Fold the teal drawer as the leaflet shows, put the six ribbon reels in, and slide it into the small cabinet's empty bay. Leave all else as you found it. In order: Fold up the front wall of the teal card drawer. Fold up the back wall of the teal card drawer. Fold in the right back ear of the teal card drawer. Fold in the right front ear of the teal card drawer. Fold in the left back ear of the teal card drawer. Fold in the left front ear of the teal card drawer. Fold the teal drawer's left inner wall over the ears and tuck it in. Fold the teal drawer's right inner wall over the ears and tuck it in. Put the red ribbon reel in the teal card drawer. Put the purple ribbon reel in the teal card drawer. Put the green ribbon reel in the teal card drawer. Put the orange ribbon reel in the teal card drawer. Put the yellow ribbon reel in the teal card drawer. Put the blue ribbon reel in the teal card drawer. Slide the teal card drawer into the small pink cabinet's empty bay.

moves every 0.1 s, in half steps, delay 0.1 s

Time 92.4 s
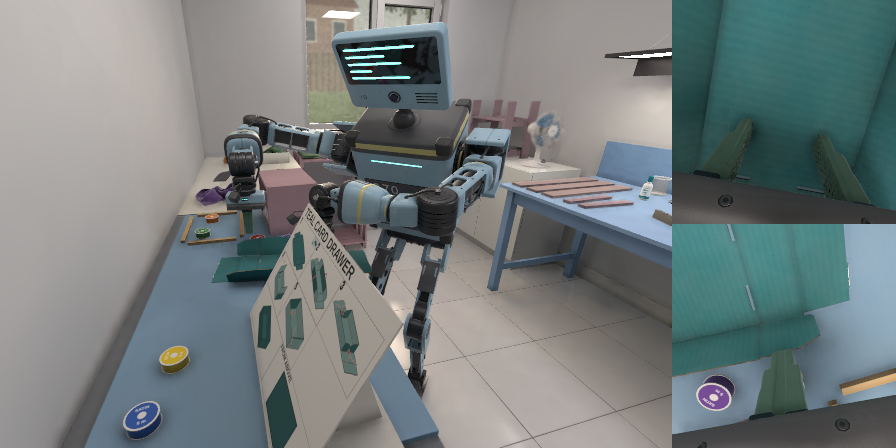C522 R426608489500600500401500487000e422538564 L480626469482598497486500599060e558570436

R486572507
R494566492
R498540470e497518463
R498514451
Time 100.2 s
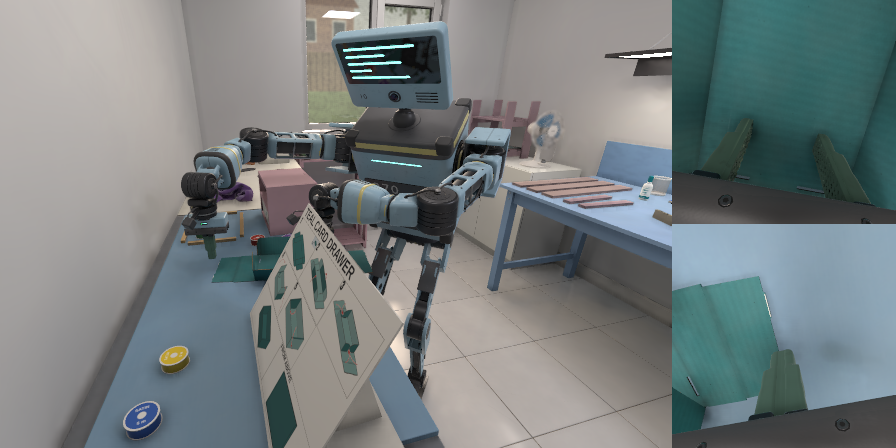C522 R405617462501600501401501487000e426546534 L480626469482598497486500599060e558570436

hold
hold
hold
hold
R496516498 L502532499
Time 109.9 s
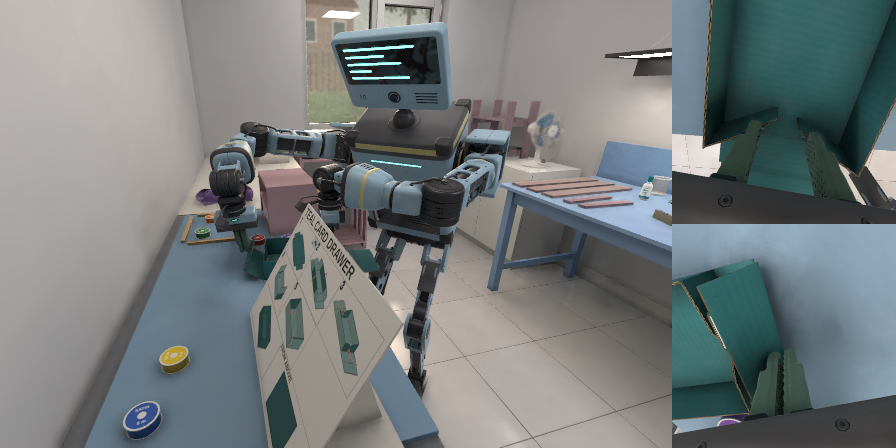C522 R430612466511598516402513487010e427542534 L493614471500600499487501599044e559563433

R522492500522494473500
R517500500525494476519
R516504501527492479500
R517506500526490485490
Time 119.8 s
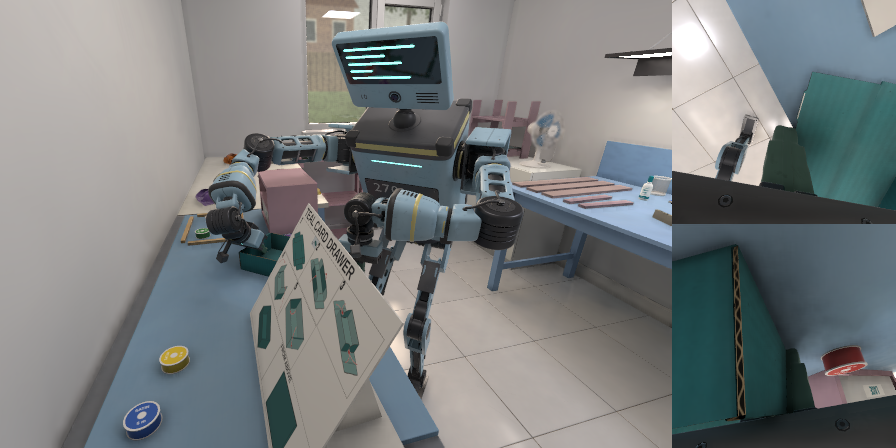C522 R437623486527573562409499541007e432551521 L513624441501600500409501540000e586570420

L475470510
L471476510500500500500
L469482514
L466494514
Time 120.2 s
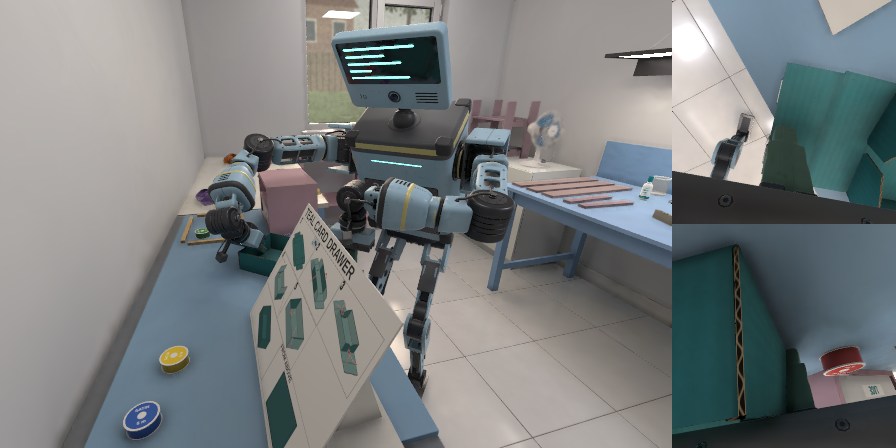C522 R437623486528573562409499542007e432551521 L507617444500600500409500541000e579566422

L466504514
L469510514e469498514
L474514511e475498513
L486518505
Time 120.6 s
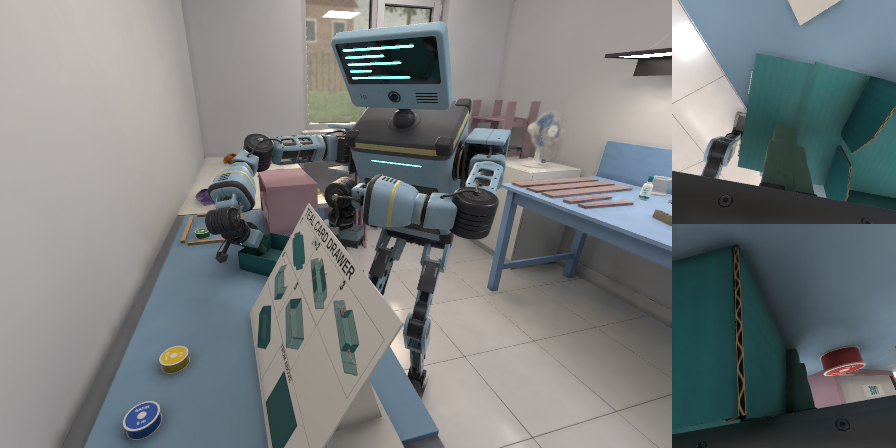C522 R437623486528573562409499542007e432551521 L501617447500600500409500541000e574566424

L499522498
L505524494
L507520495
L502500499
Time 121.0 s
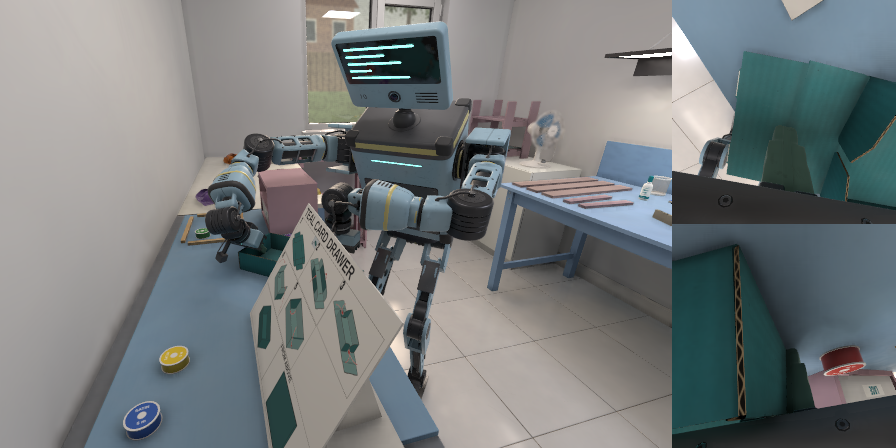C522 R437623486528573562409499542007e432551521 L500622447500600500409500541000e573568425

L496480501
L486468505494500502500
L478464507488500508500
L474466511489500520500
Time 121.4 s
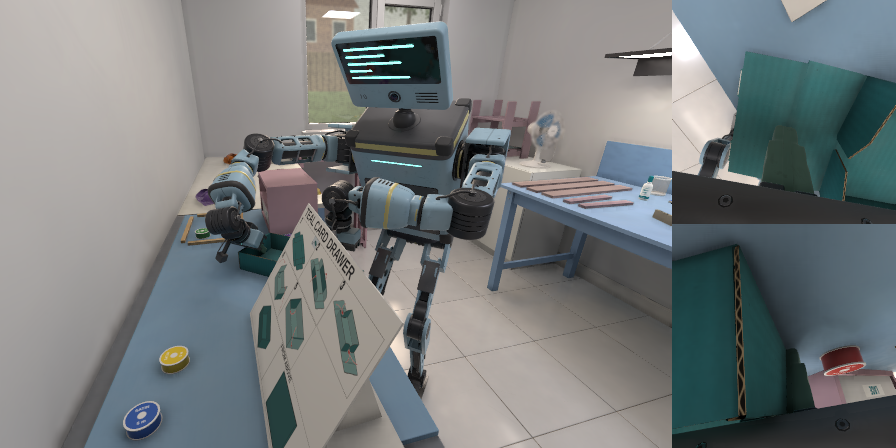C522 R437623486528573562409499542007e432551521 L499619448499600498409500541000e572566425

L475474510493498529500
L483488504498498521500
L493498500
hold
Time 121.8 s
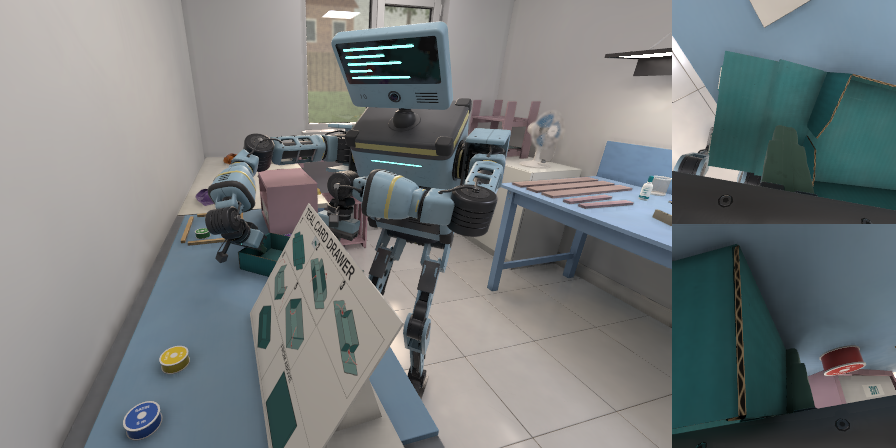C522 R437623486528573562409499542007e432551521 L494613450483598492409487540000e574565424

hold
R502510503 L512504497505502504500
R502512503 L524508493510502508500
R502514503 L538514488515502514500e570520474
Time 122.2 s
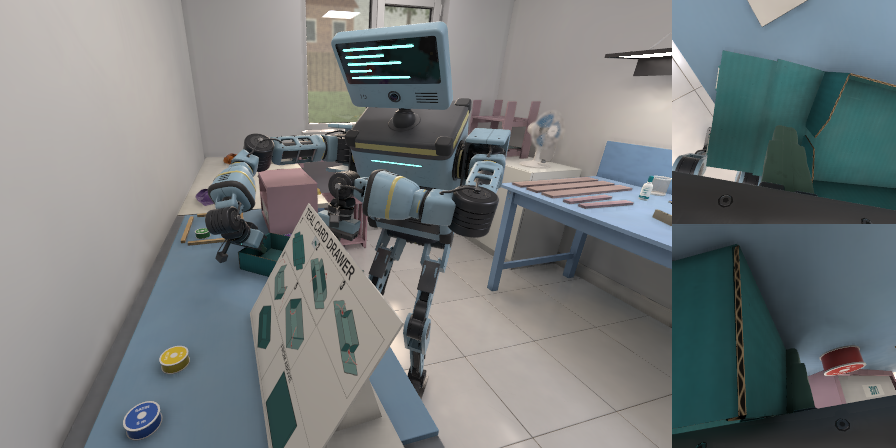C522 R437623486528573562409499542007e432551521 L495613450482598494410486541000e575566423

R502516503 L550518488518502519500
L556520486522504521500
L556520486522504521500
L551524487521502520500
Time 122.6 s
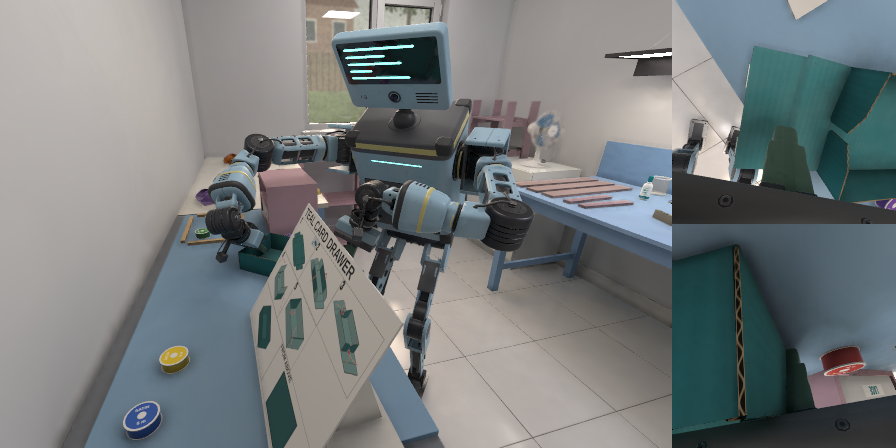C522 R437623486528573562409499542007e432551521 L506616448468595507414468539000e595572418

L544530487518502519500
L531538488512502514500
L516544491506502508500
L505542497502500503500
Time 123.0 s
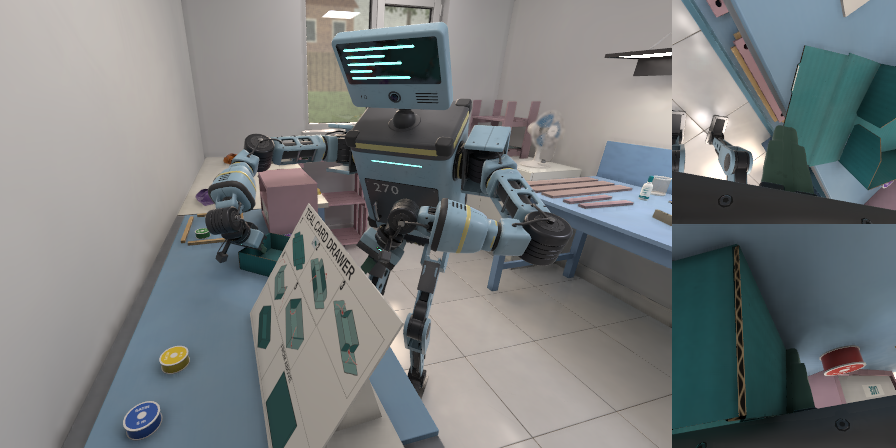C522 R437623486528573562409499542007e432551521 L516624445455587520420451536000e616582419

L497534499
L487518502e493502500
L480504506500500500500
L480488506
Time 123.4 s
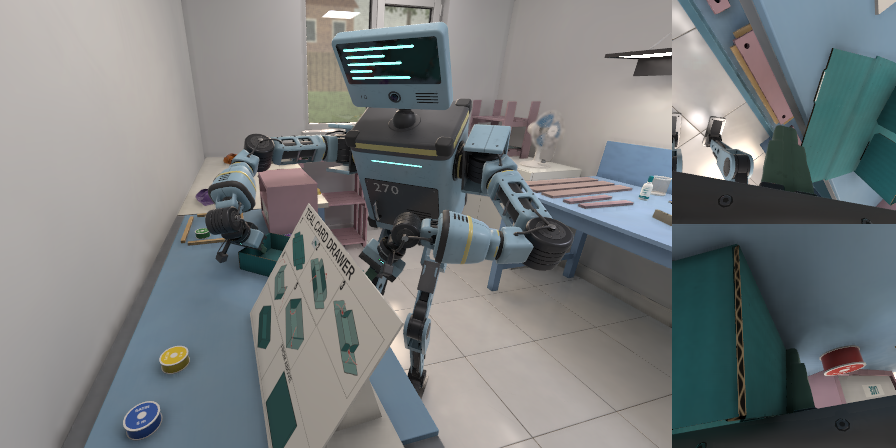C522 R437623486528573562409499542007e432551520 L515629446454587520421450535000e615583420

L483478504
L483468504499500498500
L480466506497500492500
L477466509494500485500
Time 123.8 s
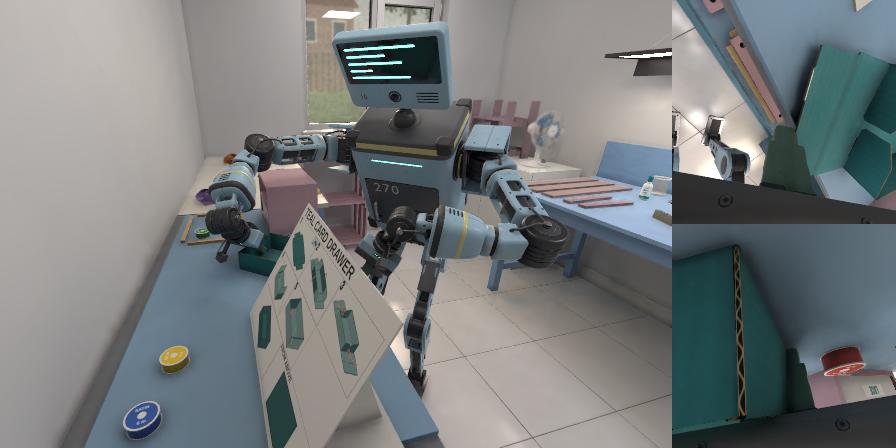C522 R437623486528573562409499542007e432551520 L514625446455587520420451536000e612581419

L471468510491500480500
L467474513488500472500
L467482513486500469500
L468494510486500469500
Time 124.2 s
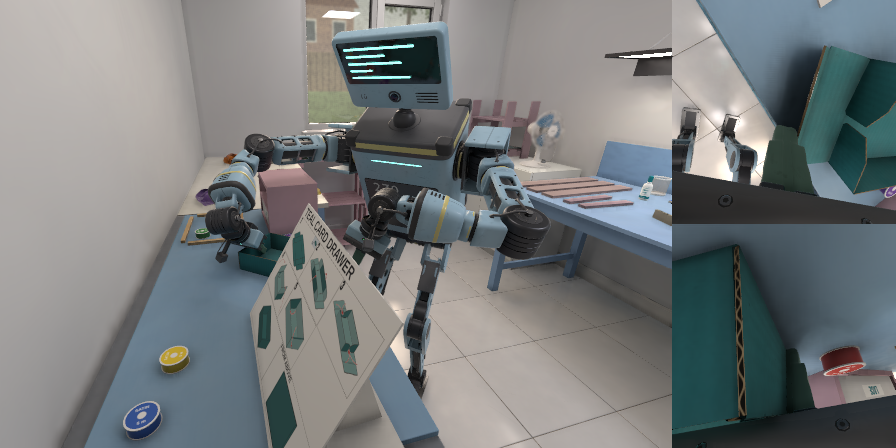C522 R437623486528573562409499542007e432551520 L508618449470594514414467538000e598574418

L468504507487500470500
L469510504487500470500
L471510503488500472500e423474529
L481516496493500483500
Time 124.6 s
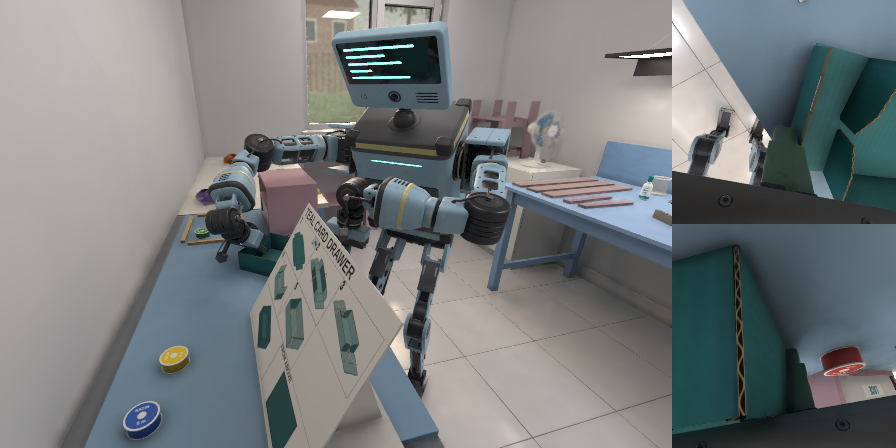C522 R437623486528573562409499542007e432551520 L501618451495600502409494541000e574567424

L493522490497500495500
L500526486
L503522486
L497504492
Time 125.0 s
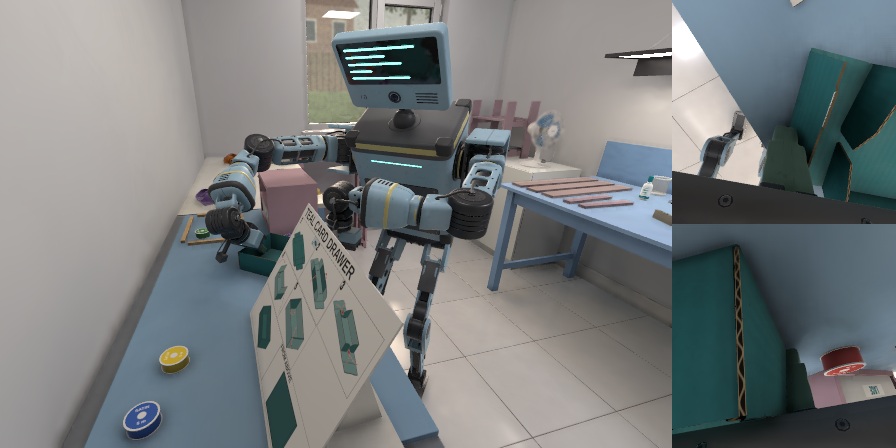C522 R437623486528573562409499542007e432551521 L500621449500600500409500541000e573568425

L492484498
L485468503492500503500
L477466506487500509500
L471468508489498520500
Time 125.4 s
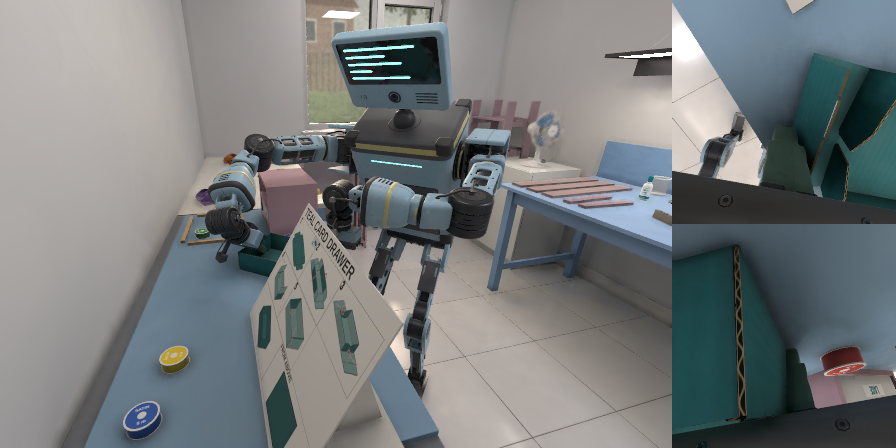C522 R437623486528573562409499542007e432551520 L499617449498600496409500541000e571565425

L467472508494498531510
L467478505496498537500
L471486503497496538530
L475494503495496535500e526508489
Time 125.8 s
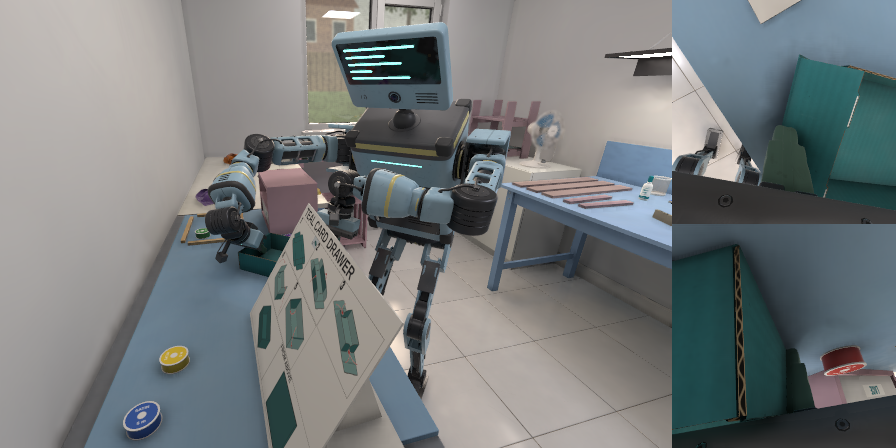C522 R437623486528573562409499542007e432551520 L493612451479597491410484540000e574565424

L478500500491494533540
L480506499490492531540
L479508502486490526517
L476504504482490520500
